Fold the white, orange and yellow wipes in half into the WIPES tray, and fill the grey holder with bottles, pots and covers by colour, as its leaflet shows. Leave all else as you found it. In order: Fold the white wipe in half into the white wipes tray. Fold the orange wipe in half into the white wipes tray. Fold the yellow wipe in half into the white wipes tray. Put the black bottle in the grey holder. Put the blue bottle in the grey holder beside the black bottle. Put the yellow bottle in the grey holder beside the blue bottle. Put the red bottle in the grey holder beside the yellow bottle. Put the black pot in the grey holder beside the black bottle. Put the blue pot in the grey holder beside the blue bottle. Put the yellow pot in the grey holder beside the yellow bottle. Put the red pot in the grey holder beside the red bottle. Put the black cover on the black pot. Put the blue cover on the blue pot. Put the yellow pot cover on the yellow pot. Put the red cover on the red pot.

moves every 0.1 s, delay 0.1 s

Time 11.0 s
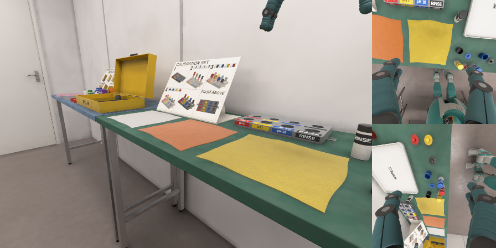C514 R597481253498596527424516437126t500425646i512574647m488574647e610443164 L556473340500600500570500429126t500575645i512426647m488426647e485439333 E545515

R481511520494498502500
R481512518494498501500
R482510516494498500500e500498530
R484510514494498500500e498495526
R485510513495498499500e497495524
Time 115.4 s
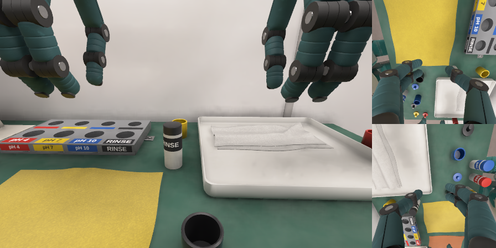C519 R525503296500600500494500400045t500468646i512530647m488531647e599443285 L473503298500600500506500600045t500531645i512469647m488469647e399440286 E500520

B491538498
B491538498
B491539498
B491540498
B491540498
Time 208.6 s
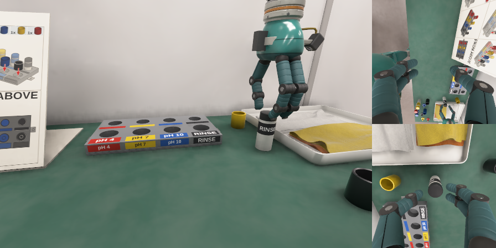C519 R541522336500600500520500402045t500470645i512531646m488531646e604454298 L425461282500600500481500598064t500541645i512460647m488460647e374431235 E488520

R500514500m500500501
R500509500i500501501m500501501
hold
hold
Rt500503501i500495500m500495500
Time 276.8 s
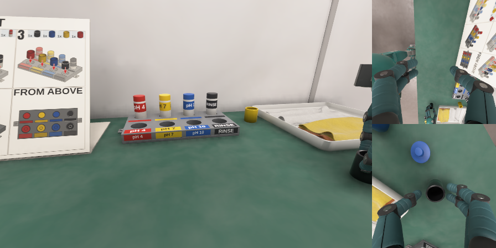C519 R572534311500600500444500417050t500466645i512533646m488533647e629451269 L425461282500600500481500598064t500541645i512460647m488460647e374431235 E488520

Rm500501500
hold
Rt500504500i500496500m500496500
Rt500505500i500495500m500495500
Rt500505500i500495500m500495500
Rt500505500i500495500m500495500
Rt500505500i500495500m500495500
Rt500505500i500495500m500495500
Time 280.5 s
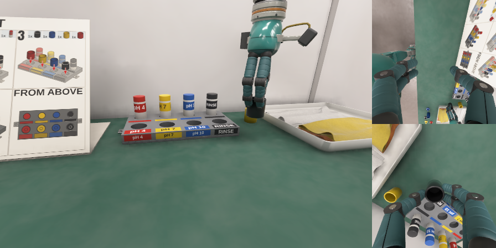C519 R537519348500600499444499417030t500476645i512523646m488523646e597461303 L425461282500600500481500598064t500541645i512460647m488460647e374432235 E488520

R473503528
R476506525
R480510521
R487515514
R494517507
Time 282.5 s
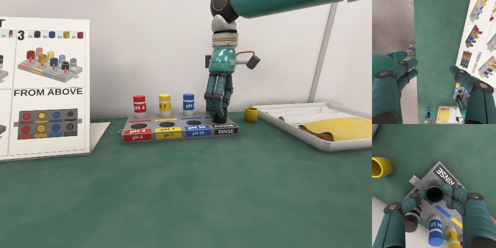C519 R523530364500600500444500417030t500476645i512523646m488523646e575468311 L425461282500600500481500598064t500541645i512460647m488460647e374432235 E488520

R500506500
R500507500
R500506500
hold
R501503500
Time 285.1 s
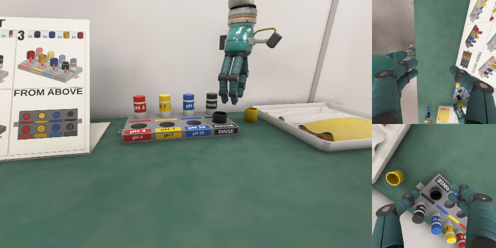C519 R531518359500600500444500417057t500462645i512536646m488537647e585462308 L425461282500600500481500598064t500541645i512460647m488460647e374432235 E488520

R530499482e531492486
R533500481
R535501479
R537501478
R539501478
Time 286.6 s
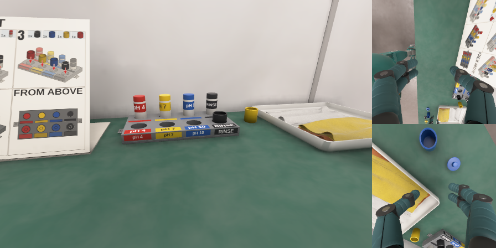C519 R591520323500600501444500417057t500462645i512536646m488537647e630447263 L425461282500600500481500598064t500541645i512460647m488460647e374432235 E488520

R532503482
R529504483
R526504484
R523504486
R520503489
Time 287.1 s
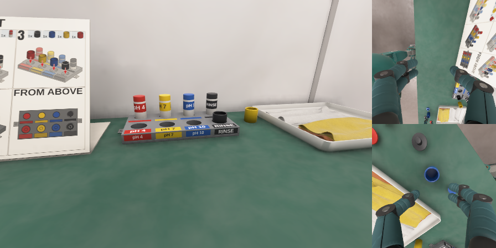C519 R607522314500600500444500417057t500462645i512536646m488537647e633440249 L425461282500600500481500598064t500541645i512460647m488460647e374432235 E488520

R512502494e502501491
Re501503498
hold
hold
R501505500
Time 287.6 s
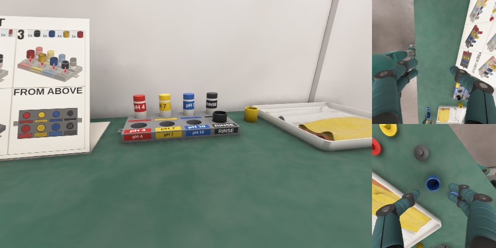C519 R611522311500600500444500417057t500462645i512536646m488537647e633439245 L425461282500600500481500598064t500541645i512460647m488460647e374431235 E488520

R502510501
R502513502
R501513503
R501511501t500504500i500497500m500497500
R501509500t500502500
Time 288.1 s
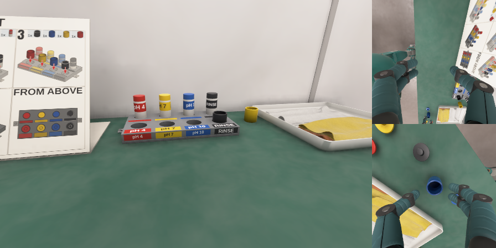C519 R611528312500600500444500417057t500463645i512536646m488537647e633440247 L425461282500600500481500598064t500541645i512460647m488460647e374431235 E488520

R500509500t500504500i500497500m500497500
R500510500t500501500i500499500m500499500
R500509500
R500508500t500499500
R500505500
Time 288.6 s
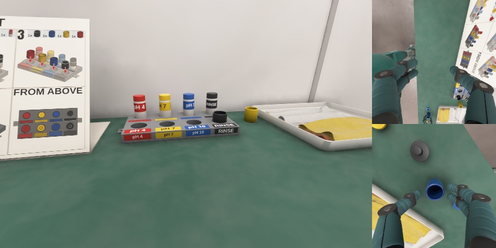C519 R611533312500600500444500417051t500466645i512534646m488534647e633441249 L425461282500600500481500598064t500541645i512460647m488460647e374431235 E488520

R500502500
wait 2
Rt500505500i500495500m500495500
hold
Rt500505500i500495500m500495500
Rt500505500i500495500m500495500
Rt500505500i500495500m500495500
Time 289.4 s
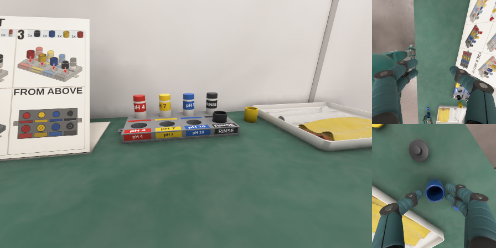C519 R611534312500600500444500417043t500470645i512530646m488530647e633441249 L425461282500600500481500598064t500541645i512460647m488460647e374431235 E488520

Rt500505500i500495500m500495500
Rt500505500i500495500m500495500
Rt500505500i500495500m500495500
Rt500501500i500499500m500499500
Rt500505498i500497499m500497499
Rt500509497i500494498m500493498
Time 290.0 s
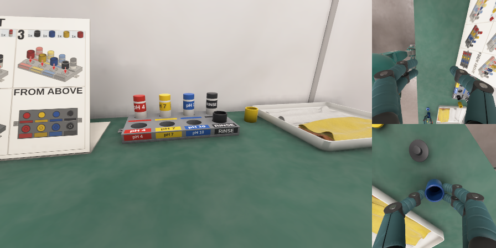C519 R611534312500600500444500417032t500475646i512524647m488524647e633441249 L425461282500600500481500598064t500541645i512460647m488460647e374431235 E488520

Rt500512496i500491497m500491497
Rt500511497
Ri500491498
hold
hold
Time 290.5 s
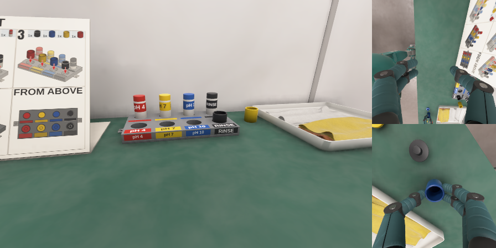C519 R611534312500600500444500417030t500476645i512524646m488523646e633441249 L425461282500600500481500598064t500541645i512460647m488460647e374431235 E488520

R500492500
R499483501
R497478501
R494478502
R489477505
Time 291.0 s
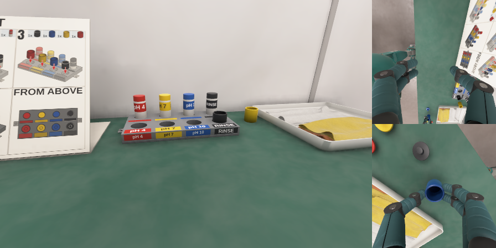C519 R611527312500600500444500417030t500476645i512524647m488523646e633440247 L425461282500600500481500598064t500541645i512460647m488460647e374431235 E488520

R483476508
R478480511
R474485513
R472492513
R471497513
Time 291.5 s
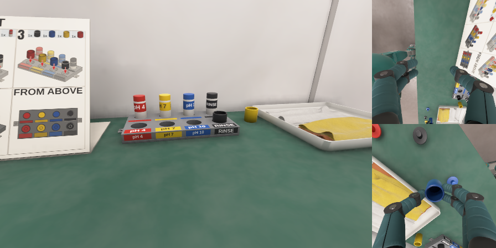C519 R600516318500600500444500417030t500476645i512524647m488523646e633441251 L425461282500600500481500598064t500541645i512460647m488460647e374431235 E488520

R469500514
R467500515
R466500516
R464500516
R463500517e484511533
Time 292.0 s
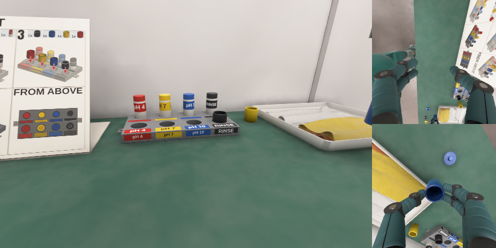C519 R583516326500600500444500417030t500476645i512524647m488523646e629448266 L425461282500600500481500598064t500541645i512460647m488460647e374431235 E488520

R462501517e481510534
R460500518e478511534
R459500518e475510534
R459500519e474511532
R459500518e471510531
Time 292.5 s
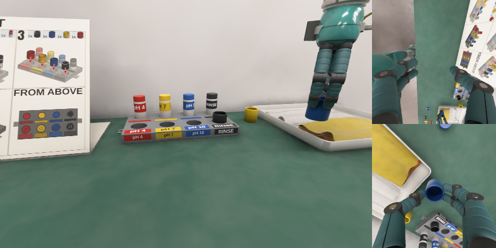C519 R562516335500600500445500417030t500476645i512524647m488523646e619454284 L425461282500600500481500598064t500541645i512460647m488460647e374432235 E488520

R459501518
R459499519
R460501518
R462500517
R463500517
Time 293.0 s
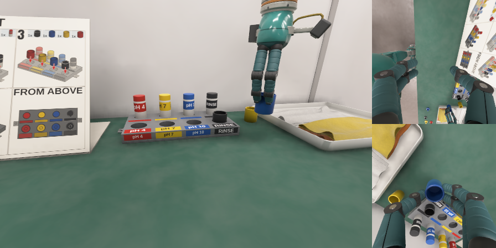C519 R540516345500600500444500417030t500476645i512524647m488523646e602459300 L425461282500600500481500598064t500541645i512460647m488460647e374431235 E488520

R464500516
R465500515501500500500
R467500515
R469500514
R471501513
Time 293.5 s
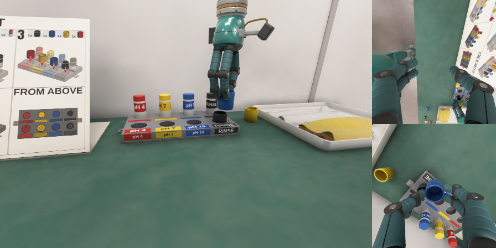C519 R521516354500600500444500417030t500476645i512524647m488523646e583461309 L425461282500600500481500598064t500541645i512460647m488460647e374431235 E488520

R472505512
R473509512
R477513510
R483515508
R490517505
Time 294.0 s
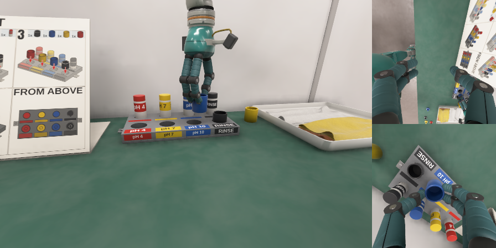C519 R508520360500600500444500417030t500476645i512524647m488523646e566464313 L425461282500600500481500598064t500541645i512460647m488460647e374431235 E488520

R495517503
R497512501
hold
hold
hold
R500501500
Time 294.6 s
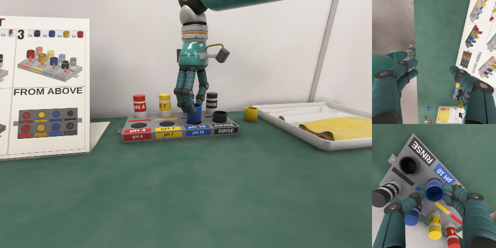C519 R505526361500600500444500417030t500476645i512524647m488523646e562467313 L425461282500600500481500598064t500541645i512460647m488460647e374431235 E488520

R500503501
R500504500
R500504500
R500503500
R500503500
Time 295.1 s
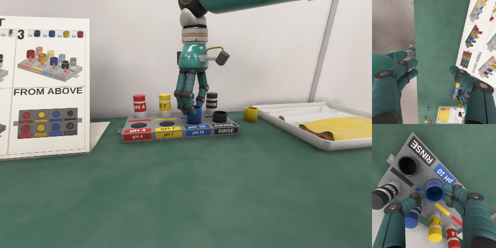C519 R505528362500600500444500417030t500476645i512524647m488523646e562468313 L425461282500600500481500598064t500541645i512460647m488460647e374431235 E488520

R500503500
R500504500
R500505500
R500506500
R500506500
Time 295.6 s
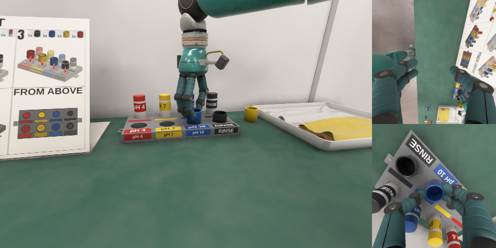C519 R505530362500600500444500417030t500476645i512524647m488523646e562469313 L425461282500600500481500598064t500541645i512460647m488460647e374431235 E488520

R500506500
R500506500
R500505500
R500503500
hold
hold
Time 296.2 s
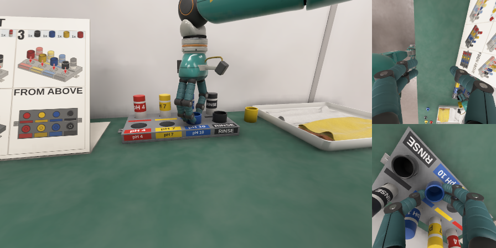C519 R505532362500600500444500417030t500476645i512523646m488522646e562470313 L425461282500600500481500598064t500541645i512460647m488460647e374431235 E488520

R500502500t500506499i500495499m500496500
R500500500t500499500i500500501m500500501
Rt500499500i500502500m500501500
R501500500t500498500i500503500m500503500
R501493500t500497499i500504499m500504499
R500485500t500492500i500507500m500508500
R499481500m500507500
R500483500
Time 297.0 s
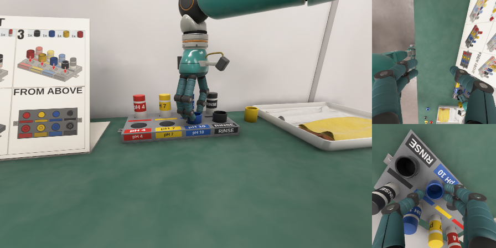C519 R505529362500600500444500417040t500471645i512529646m488528647e562468313 L425461282500600500481500598064t500541645i512460647m488460647e374431235 E488520

R500490500i500502500
hold
Rm500501500
R500500500
R501499500t500497500i500503500m500504500
R504495499
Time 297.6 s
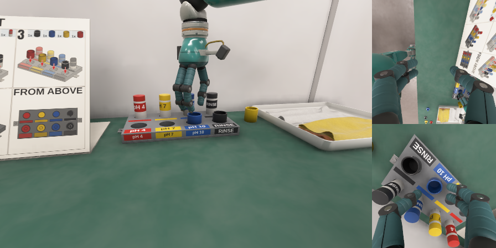C519 R505525362500600500444500417049t500466646i512533647m488533647e562466313 L425461282500600500481500598064t500541645i512460647m488460647e374431235 E488520

R508491499t500497500i500503500
R512488500m500501500
R513487500
R515487500
R517488500
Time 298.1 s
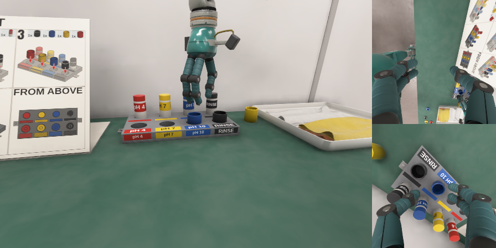C519 R511519361500600500444500417056t500463646i512536647m488536647e567464313 L425461282500600500481500598064t500541645i512460647m488460647e374431235 E488520

R519492502
R520496504500499500500
R521500506499496500500
R523500507499493500500
R524501508500490500500
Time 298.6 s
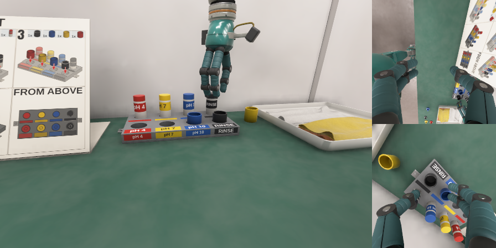C519 R521516363500600500448500415056t500463646i512536647m488536647e574462311 L425461282500600500481500598064t500541645i512460647m488460647e374431235 E488520

R525501510500488500500
R526501511500486499500
R525501511500485499500
R524502512500485500500
R524502512500486500500
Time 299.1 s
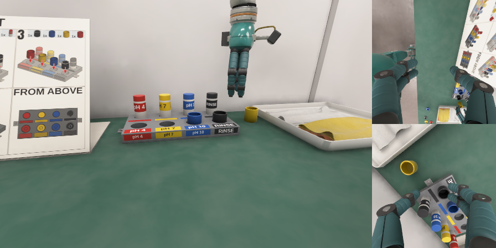C519 R535517368500600500470500405056t500463646i512536647m488536647e580462310 L425461282500600500481500598064t500541645i512460647m488460647e374431235 E488520

R522502512500488500500
R519503512500490500500
R517504512500491500500
R515506512500493500500
R513508512500494500500
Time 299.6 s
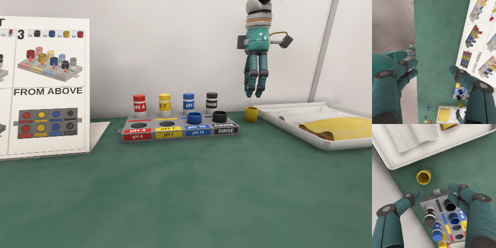C519 R546518375500600500490500400056t500463646i512536647m488536647e582463310 L425461282500600500481500598064t500541645i512460647m488460647e374431235 E488520

R512508511500494499500
R510507511500495499500
R508506509501497500500
R504504505501498500500
hold
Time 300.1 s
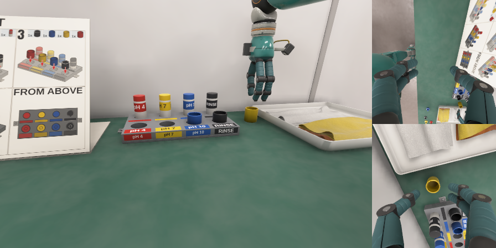C519 R551522380500600500498500400056t500463646i512536647m488536647e578465311 L425461282500600500481500598064t500541645i512460647m488460647e374431235 E488520

R500500501500500500500
hold
R500500500
R500501500
R499505501
R496510502
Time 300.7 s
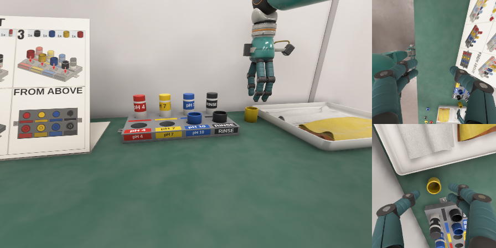C519 R551522381500600500499500400056t500463646i512536647m488536647e578465311 L425461282500600500481500598064t500541645i512460647m488460647e374431235 E488520

R495513502
R496513502t500501500i500499500m500499500
R498511501t500505500i500497500m500497500
R499510501t500501500i500499500m500499500
R499509500t500505499i500496499m500496499
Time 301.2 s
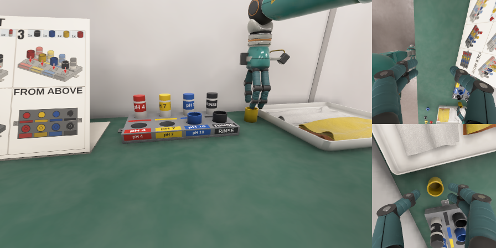C519 R550528381500600500499500400053t500464646i512535647m488535647e575468311 L425461282500600500481500598064t500541645i512460647m488460647e374431235 E488520

R500509500t500499500i500499500m500499500
R500509500i500501500m500501500
R500509500i500501500m500501500
R500505500i500501500m500501500
hold
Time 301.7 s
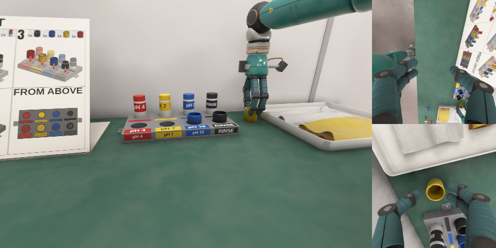C519 R549533381500600500499500400051t500465646i512534646m488534646e575471311 L425461282500600500481500598064t500541645i512460647m488460647e374431235 E488520

hold
Rt500505500i500495500m500495500
hold
Rt500505500i500495500
Rt500505500i500495500m500495500
Rt500505500i500495500m500495500
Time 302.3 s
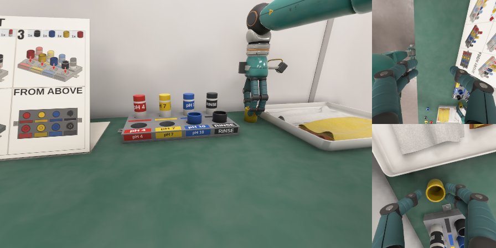C519 R549534382500600500499500400043t500469646i512530646m488530646e575471311 L425461282500600500481500598064t500541645i512460647m488460647e374431235 E488520

Rt500506500i500495500m500495500
Rt500506500i500495500m500495500
Rt500506500i500499500m500496500
Rt500501499m500500501
Rt500505498i500496499m500497499
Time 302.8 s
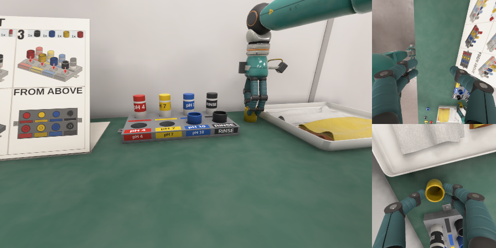C519 R549534382500600500499500400032t500476646i512525647m488524647e575471311 L425461282500600500481500598064t500541645i512460647m488460647e374431235 E488520

Rt500509497i500492498m500493498
Rt500512496i500490497m500491497
hold
hold
R500491500
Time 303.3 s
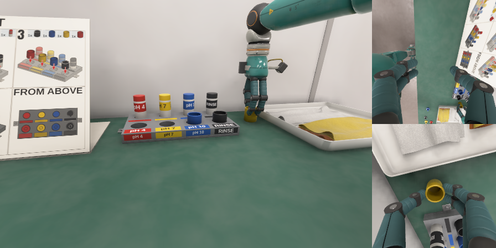C519 R549534382500600500499500400030t500477645i512524646m488523646e575471311 L425461282500600500481500598064t500541645i512460647m488460647e374431235 E488520

R499481499
R497475497500501500500
R495476492500502500500
R489476485500506500500
R483477478500510500500
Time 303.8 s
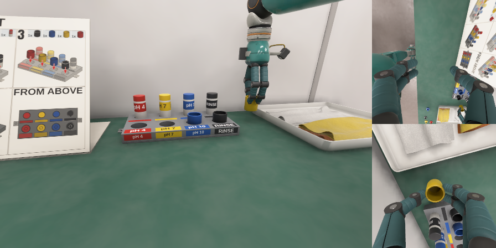C519 R548523379500600500496500400030t500477645i512524646m488523646e577466311 L425461282500600500481500598064t500541645i512460647m488460647e374431235 E488520

R476482476500513500500
R471488476499515500500
R466494480499515500500
R463498484500515500500
R460500486500515500500e482497504
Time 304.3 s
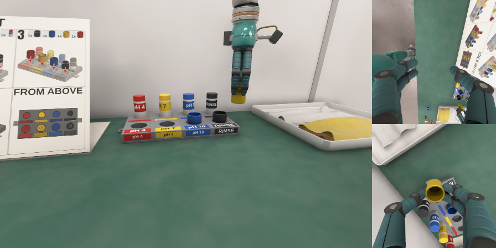C519 R533516368500600500471500404030t500477645i512524646m488523646e581462310 L425461282500600500481500598064t500541645i512460647m488460647e374431235 E488520

R458500487500515501500
R457500487500514501500
R457500487500512500500
R458500489500509500500
R460500491500507500500
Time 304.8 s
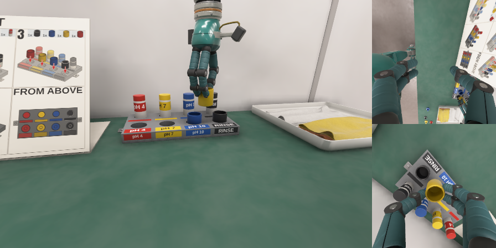C519 R510516361500600500449500414030t500477645i512524646m488523646e569461312 L425461282500600500481500598064t500541645i512460647m488460647e374431235 E488520

R462503493
R464507496
R469512499
R475516501
R485519501
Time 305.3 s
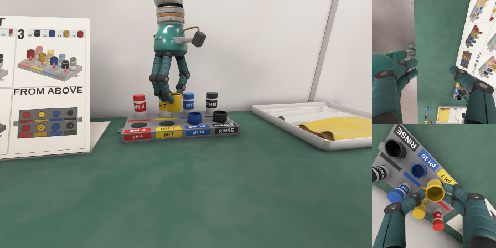C519 R491520358500600500445500417030t500477645i512524646m488523646e551463313 L425461282500600500481500598064t500541645i512460647m488460647e374431235 E488520

R493519500
R498512500
hold
R500500500
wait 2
R500502500
